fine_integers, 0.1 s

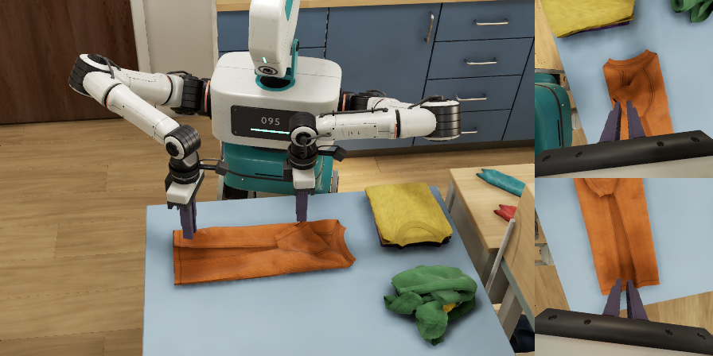R 420 -154 898, 5 1 -100, 100 -8 5, 12. L 322 103 902, -1 3 -100, 98 18 0, 13. Base. Camera 1490 167 2037, -75 -10 -66, -14 99 2
42043,-15388,89808,22827,21146,746,1213,32207,10343,90247,-19918,-23948,-312,1327,0,0,0

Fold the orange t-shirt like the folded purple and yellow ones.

42411,-14903,88911,23904,20110,508,927,33260,10603,89591,-21831,-22395,-255,975,-3,-3,0
